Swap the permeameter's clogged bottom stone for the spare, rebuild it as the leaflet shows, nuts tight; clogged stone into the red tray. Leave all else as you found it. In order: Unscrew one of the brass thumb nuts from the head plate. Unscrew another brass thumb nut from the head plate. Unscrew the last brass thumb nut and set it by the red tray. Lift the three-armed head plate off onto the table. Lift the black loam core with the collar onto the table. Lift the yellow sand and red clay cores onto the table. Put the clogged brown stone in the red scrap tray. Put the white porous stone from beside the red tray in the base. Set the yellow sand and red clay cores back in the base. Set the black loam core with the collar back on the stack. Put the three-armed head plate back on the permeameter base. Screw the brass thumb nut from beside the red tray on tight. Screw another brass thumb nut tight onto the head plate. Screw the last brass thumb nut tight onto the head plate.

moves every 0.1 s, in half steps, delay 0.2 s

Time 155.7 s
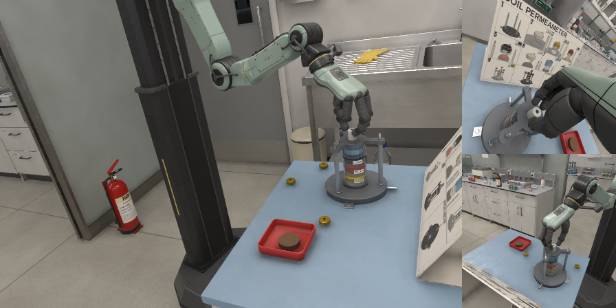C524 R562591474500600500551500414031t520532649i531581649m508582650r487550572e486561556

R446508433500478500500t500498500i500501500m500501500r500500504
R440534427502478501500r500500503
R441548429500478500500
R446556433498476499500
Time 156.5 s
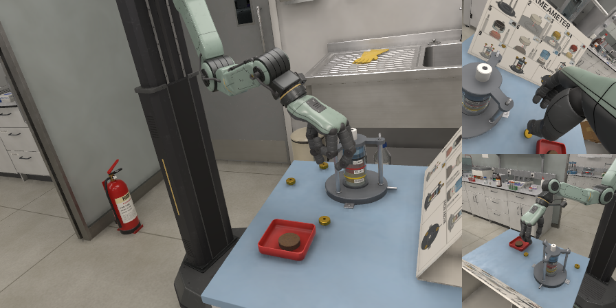C524 R539605447499600500577501436035t519529649i531583650m508584650r487548579e479556540

R475574469498480499500
R485564482498484499500
R493554491498488499500
R496536499498492499500
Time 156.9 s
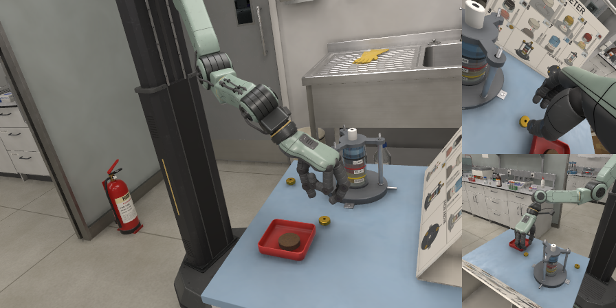C524 R534621439500600500586500448035t519529649i531583650m508584650r487548579e478552531

R499516502
hold
hold
hold
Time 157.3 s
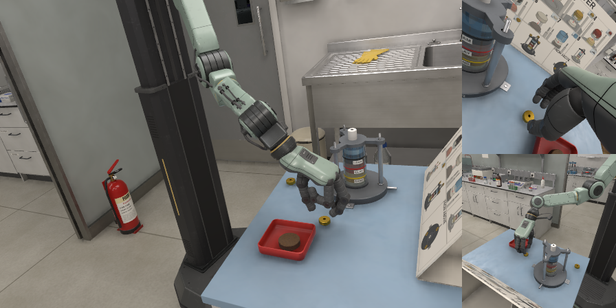C524 R533626439500600500587500451035t519529649i531583650m508584650r487548579e478550529

R500520500
R500540500
R500540500
R500530500499500502500
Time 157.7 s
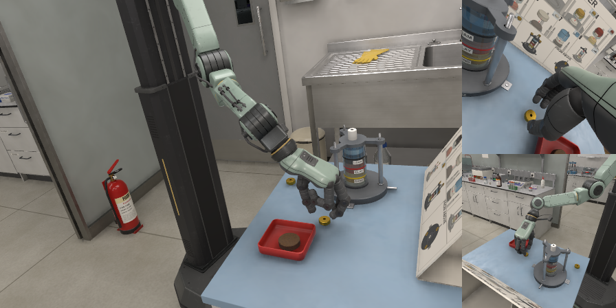C524 R533630439500600500587500451035t519529649i531583650m508584650r487548579e478550528

R500518500
hold
hold
Rt500502500m500498500
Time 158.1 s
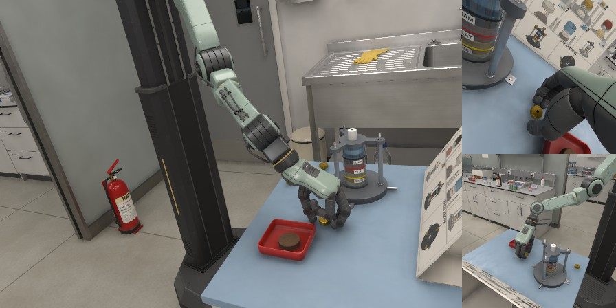C524 R533635439499600500587500451036t520529649i531583650m508584650r487548579e479548526

Rt500505500i500496500m500495500
Rt500505500
Rt500505500m500495500
Rt500504500i499496500m500496500
Rt499500500i500499500m499500500
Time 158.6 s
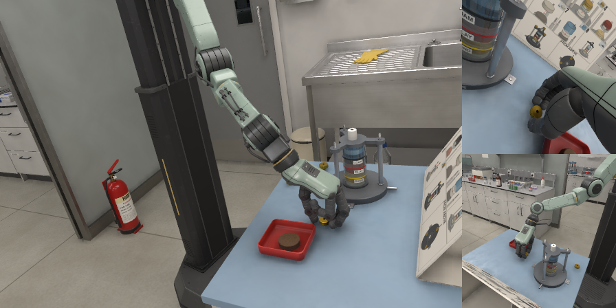C524 R533634439499600500587500451027t520533649i531579650m508579650r487548579e479548526

Rt501511497i499495499m500495498r500500499
Rt502524492i499490497m499489495r500500497
Rt504534487i498484495m499483493r500500496
Rt503530488m499485494
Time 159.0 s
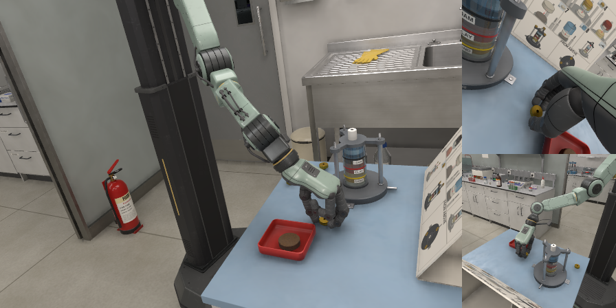C524 R533635439500600500587500451019t520538648i531577649m508576649r487548578e479548526

Rt502527489r500500497
Rt502525491i497486496m500487495r500500497
Rt502522492i498488496m500488495r500500497
R501496503500498500500t501517495i498491498m500491497r500501497
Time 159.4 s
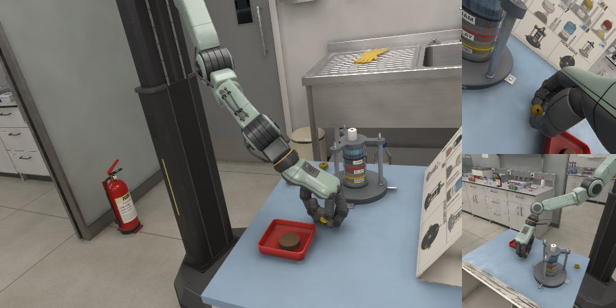C524 R533635439500600500587500451017t520540647i531576649m507575649r487548574e479548526

R505478504500496500500t500513496i499493498m500493498r500501497
R512458507500490500500t500511497i499494498m500494498r500501497
R529440519500482500500t500508497i499495498m501495498r500501497
R547430530502474501500t500507498i499496499
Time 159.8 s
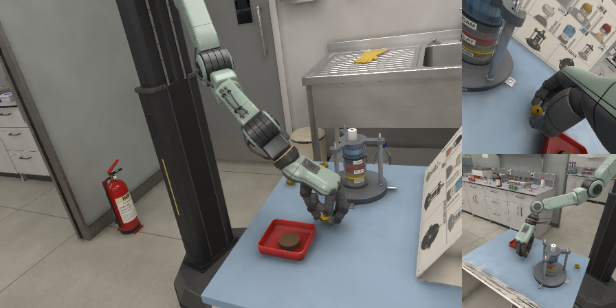C524 R535628440500600499590500457019t520538648i531576649m507576650r487549570e479549528

R559424537502468501500m500496498r500501498
R565422539502466501500t501513497i499494499m500494498r499502499
R568424542503466499500t501517495i499492498m499492497
R570426543503466499500t501516495
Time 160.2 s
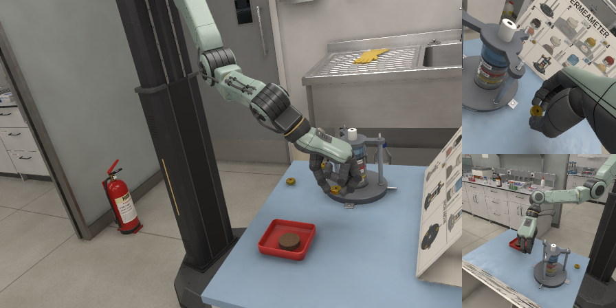C524 R546614447499600499597501476019t519538648i531576650m508576649r487551568e483549529

R571428543502464501500t501515496
R571428543502466501500t501513497
R571434543503468499500t501512497i499493498m500493498
R570442541501468498500t500511497i499494498
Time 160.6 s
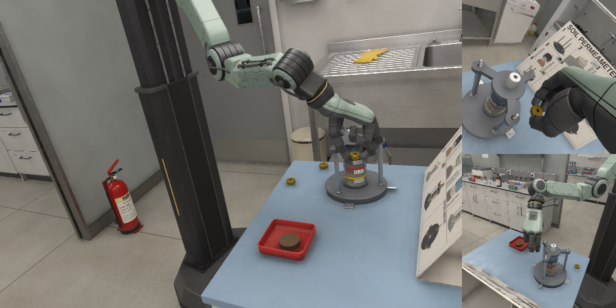C524 R561598457499600499600501501018t519538648i531576650m507575649r486552568e491545527

R563456538500472500500t500509498i499496499m500495499
R550472531502478501500t500507498i499497499m500496498
R533494521503486499500t500505499i499498500m500497499
R517512511501492498500t500504499m501498499r500499501
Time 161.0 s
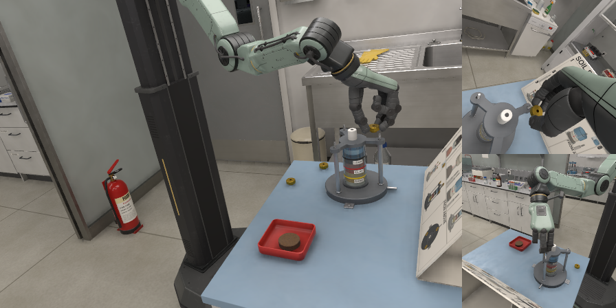C524 R576588465500600499597501523019t519537648i531576650m508575650r486552568e499539525

R506514507t500503499r501499502
Rt500502499i500499499r501499503
R498500499m500498499r500499503
Rr500499503
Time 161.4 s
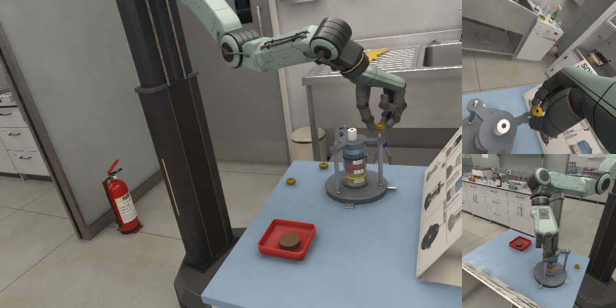C524 R577590466500600499597500525021t519536649i530576650m508576650r487551569e501539525

Rt500506499i500498500m500497499
Rt501512497i499495499m499495498
R500504500t502519495i499491498m499491497r500500499
R500510500r500501497
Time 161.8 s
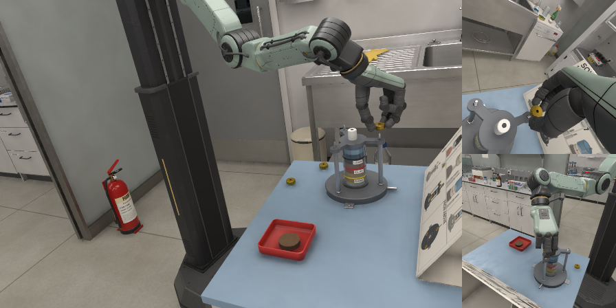C524 R577590466500600499597500525019t519537648i531576650m508576650r486550572e500539525

R502514501t501515496i499492498m500492497
R502512501t501511497i499494498m500494497r500501497
R500510500t500508498i499496499m500495498r500501498
R500510500t500505499i499497499m500497499
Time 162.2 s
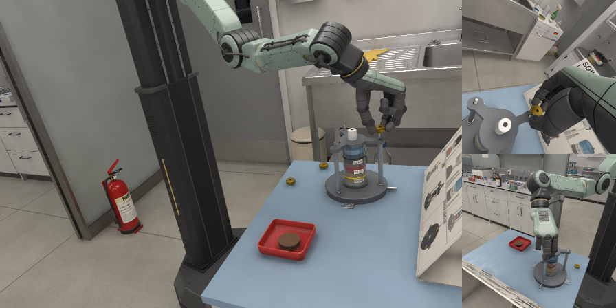C524 R577593466500600500597500525019t519538648i531576650m508575649r486551569e500539525

R500508500t500504499i499498499
Rt500504499m500498499r500500501
Rt500503499i500499500r500499502
R500500500t500505499i500498500r500499503
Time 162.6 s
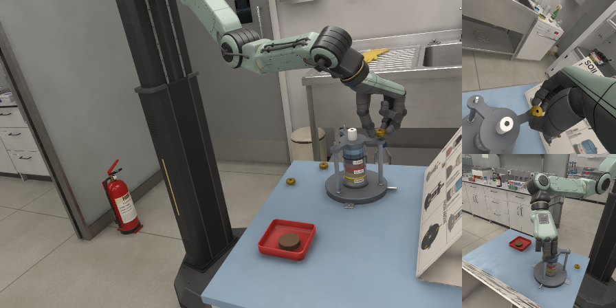C524 R577594466500600500597500525020t519536649i530576649m508575650r486552568e500539525

Rt501508498i500497499m500497499r500499501
R500504500t501509498i500496499m500496499r500500499
R500512500r500501498
R500512500502516501500r500501498
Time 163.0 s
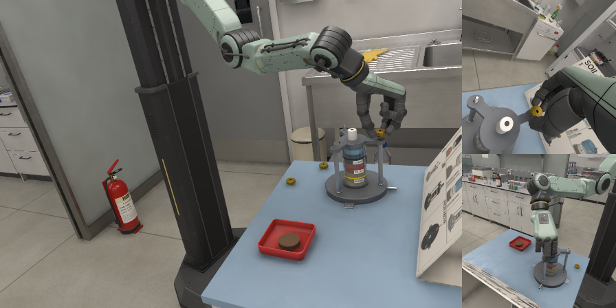C524 R577595466500600499597500525020t519537649i531576649m508575650r486551569e500539525

R499506502502544501500t500507498
R499502502500562500500t500506499i499498500m500497499
R499502502498568499500t500505499m500498499
R501504503498568499500t501504499i499499500r500499501
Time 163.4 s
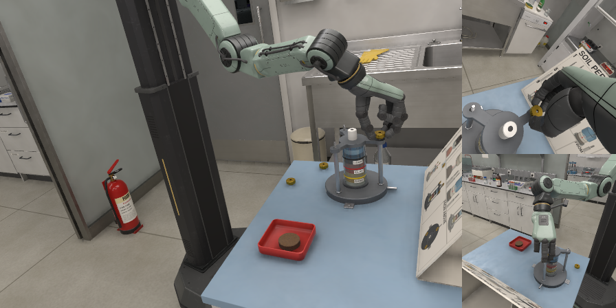C524 R577596466500600501600500498020t519537648i531576650m508575650r486551568e497545531

R501504503500568500500m500498499r500499503
R500502500500566500500t502503500m500499500r500499504
R500502500499564502500r500499504
R501502503499564502500t501505499m500498499
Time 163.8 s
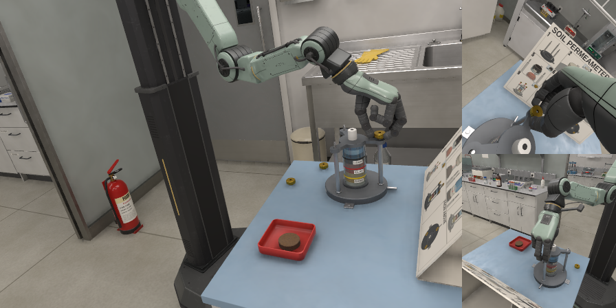C524 R577596466500600501586500449021t519536649i531576650m508576650r486550571e494553542

R501502503497566501500t501504499m500498499
R502502501497564501500t501503499
R502502501500564500500i500499500r500500501
R502502501500564500500t501502500m500499500r500500502
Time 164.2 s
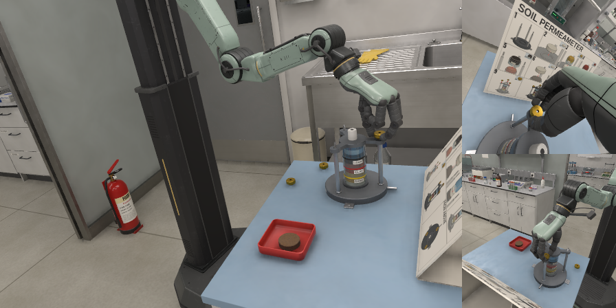C524 R577596466500600500553500415021t519536649i531576650m508576650r486550573e497555549

R502502501499546502500t500501500i500499500r500500501
R502500501t500501500i499500500m500501500r500500499
R500500500499504502500t500500499i500501500
Rt500499500m500501500
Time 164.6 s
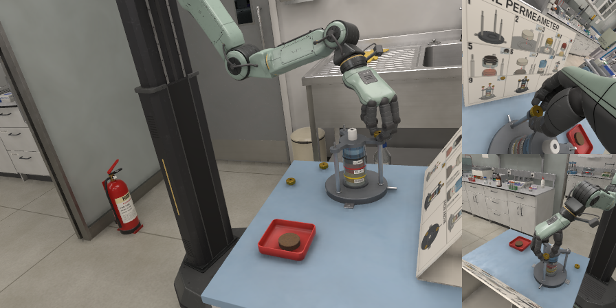C524 R577596466500600500523500403022t518535649i531576650m508576650r486550574e501553550

Ri500502500m500501500
Rt501498500i500503500m500502500
Rt501494500i500506500m500506500r500500501
Rt501492500i500507500m500508500r500499504
Rr500499505
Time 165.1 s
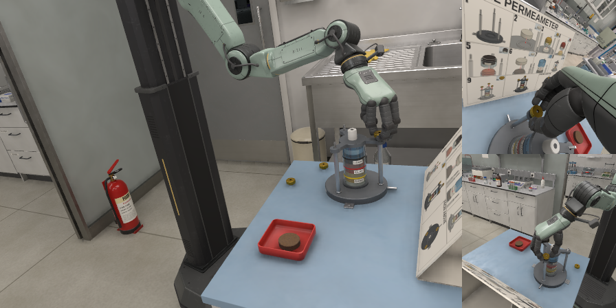C524 R577596466500600500523500403026t519534649i530579650m508578650r487550573e501553550

Rt500497500r500499505
hold
Rr500500502
R500500500500480500500
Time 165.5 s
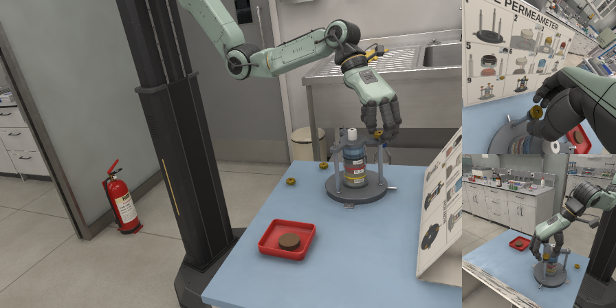C524 R577596466500600500523500403040t519527649i530585650m508586650r487548579e501553550

R500500500500454500500
R498500499500440500500
R496498492501450498500
R492496476501474498500
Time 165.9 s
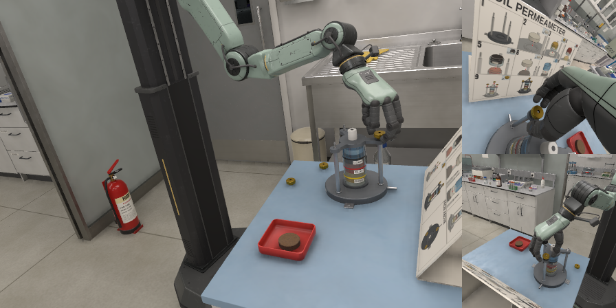C524 R577596467499600500544500410040t519526649i530586650m508586650r487548579e497554549

R496494475
R514496492
R528498506
R538498508
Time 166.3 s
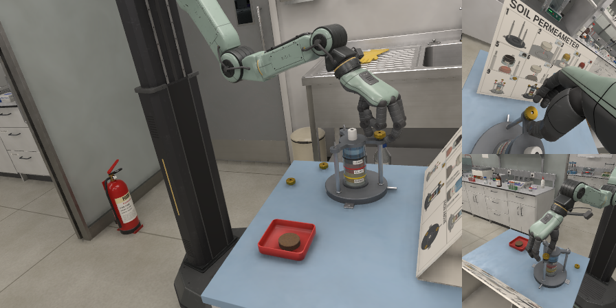C524 R577595463500600500559500419040t519526649i530586650m508586650r487549580e497553546

R541498498t503505499
R537500480t504508499
R524500464t502510499
R501500456t499511499
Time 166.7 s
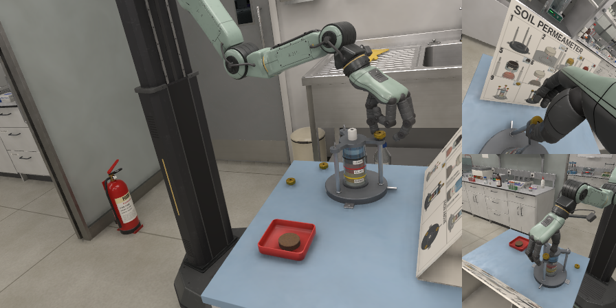C524 R584595464500600501559501419047t520520649i530586650m508586650r487548580e502550543

R478500462t496508499
R461500477
R458500499t495500499
R465502521t497497500
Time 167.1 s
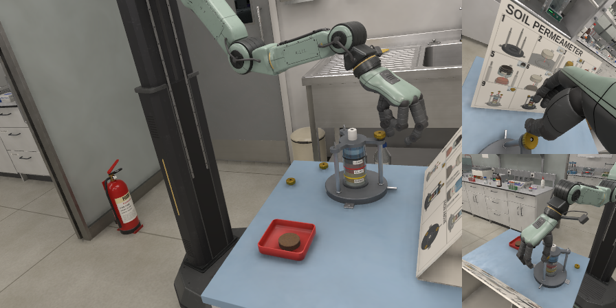C524 R583595456500600500559500419033t521533648i530586650m508586650r487549580e502548539

R481502535t498494501
R502502541t500492502
R520502537t503490502
R538502525t507492502
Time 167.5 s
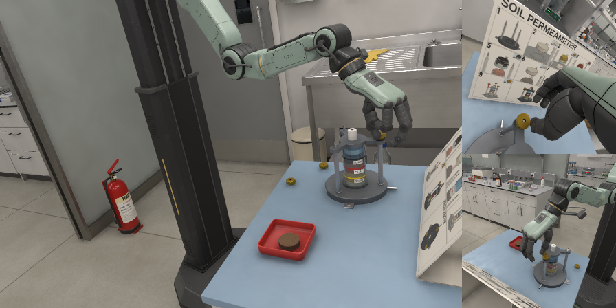C524 R577595461500600500559500419035t512532647i530586650m508586650r487549580e498552544

R545504506t510498501
R543502482t510504500
R526500463t507508500
R501498456t502509499
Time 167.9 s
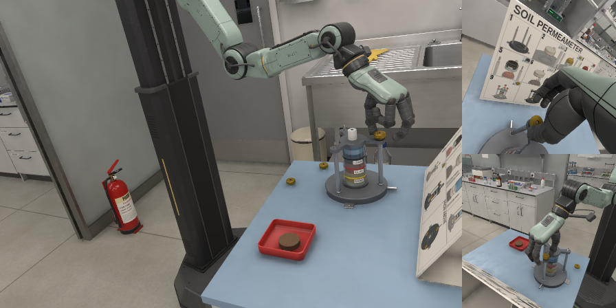C524 R585596463500600500559501419048t521518649i530586650m508586650r487549580e502550543

R479498465t499507499
R463498478t494506499
R455498494t490501500
R458502516t489496501
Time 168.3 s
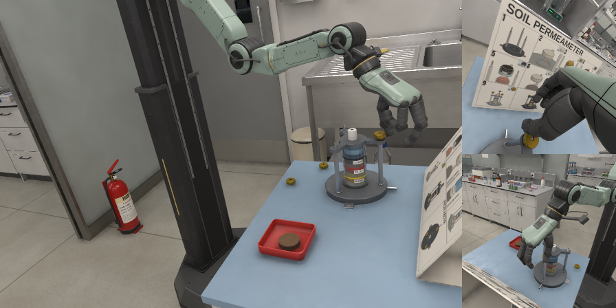C524 R584596456500600500559500419036t529531648i530586650m508586650r487549580e502548540

R475504533t491490502
R500502545t495487502
R522502540t499487502
R538502525t504490501
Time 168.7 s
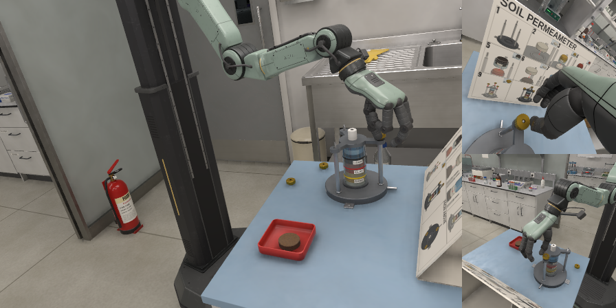C524 R577595459500600500559500419033t514534647i530586650m508586650r487549580e498552544

R544502503t508497501
R539500480t508502500
R524498464t506507500
R501498456t502511499
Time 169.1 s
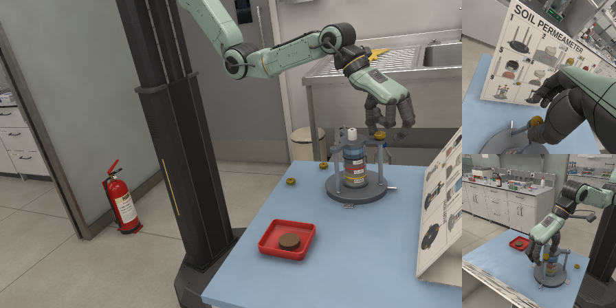C524 R584596464500600500559501419050t517516649i530586650m508586650r487549580e502550543

R480498461t498512499
R465498474t493511499
R455500490t489509499
R455502513t486500500
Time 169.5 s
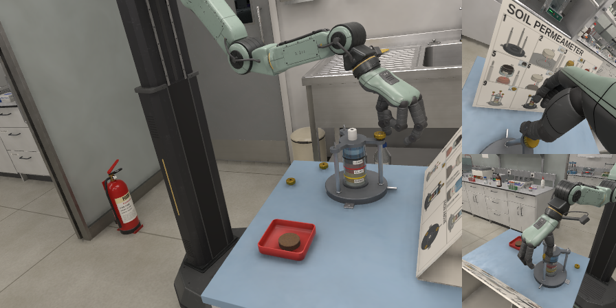C524 R585596457500600501558500419040t533527649i530586650m508586650r487549580e503548540

R471504532t489493501
R499502544t492488502
R522502540t497487502
R540502525t503490501
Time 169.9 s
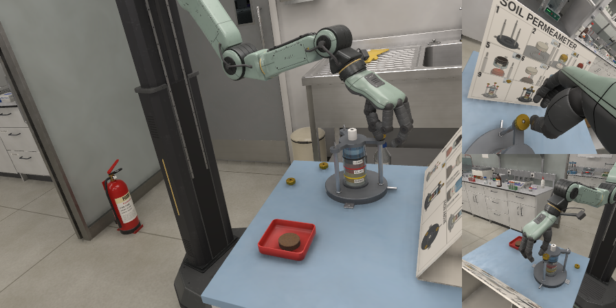C524 R577596461500600500558500419033t512533647i530586650m508586650r487549580e498552544

R545504506t508495501
R540502483t511502501
R525498460t509508500
R505498451t505513499
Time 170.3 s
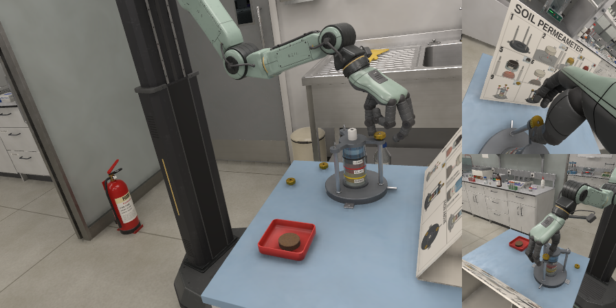C524 R584596464499600501559501419051t514515649i530586650m508586650r487549580e502550544

R483498453t499514499
R457498467t494512499
R444500490t490506499
R451502523t493501500
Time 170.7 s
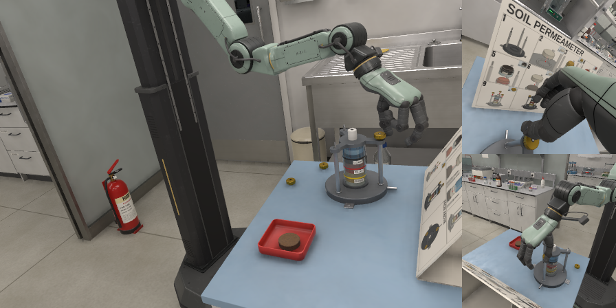C524 R585596456500600500559500419038t527529648i530586650m508586650r487549580e503547539

R480498542t497498500
R511500547t500495501
R521502535
R507502522t505496501
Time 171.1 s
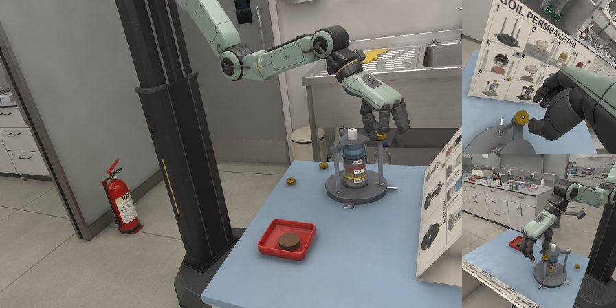C524 R576596460500600500559500419036t517531648i530586650m508586650r487549580e497553545

R493500508t506500500
R488500498t502501500
R492498493t500501500
hold
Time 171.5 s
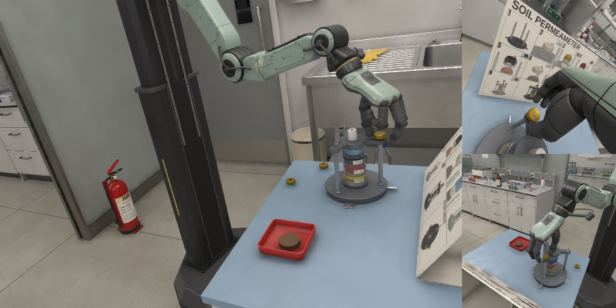C524 R577596464500600500559500419041t520526649i530586650m508586650r487549580e496554547

R499500497
hold
hold
R510500502
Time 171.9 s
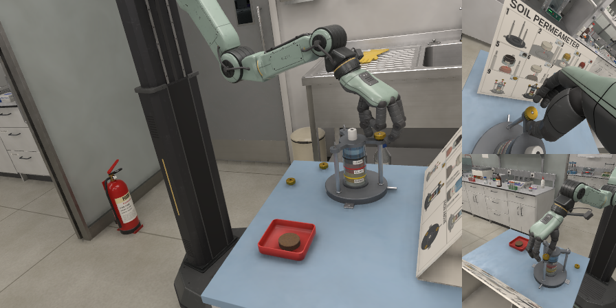C524 R576596464500600500559500419040t520526649i530586650m508586650r487549580e496554546

R525500503
R535500502
R542498501
R539498487t502506499
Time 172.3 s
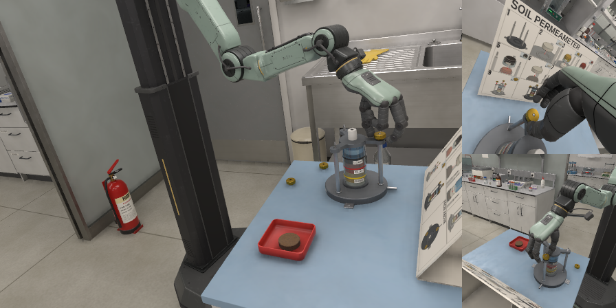C524 R580596464500600500559501419045t518521649i530586650m508586650r487549580e499552545

R531498469t501509499
R511500457t499510499
R489500453t497509499
R463500463t495506499
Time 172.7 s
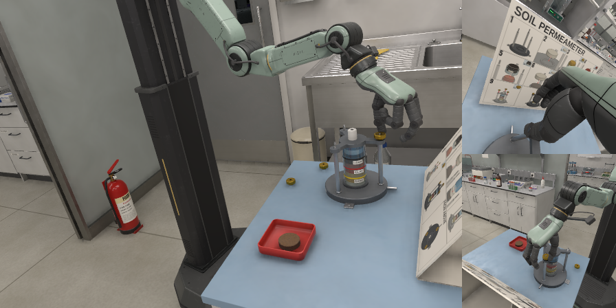C524 R587596460500600501559501419041t524526649i530586650m508586650r487549580e504547541

R449500483t495503499
R452500514t499498500
R469500538t500496501
R497502544t501496501
